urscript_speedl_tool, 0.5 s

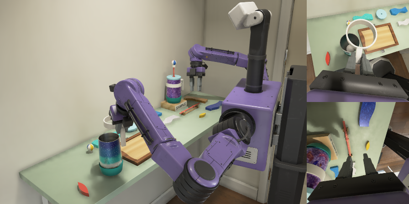R 228 520 1561, -4 95 -31, 83 -14 -54, 34. L -126 455 936, -22 84 50, 92 0 40, 18. Base. Camera 659, -1 36 93, 100 3 0

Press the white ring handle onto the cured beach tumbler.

speedl(in_tool([0.121, -0.020, 0.031, 0.33, 0.25, 0.09]), a=5) # right
rq_move(163) # right
speedl(in_tool([0.000, 0.000, 0.000, 0.00, 0.00, 0.00]), a=5) # left
rq_move(255) # left
set_base([0.000, 0.000, 0.000])
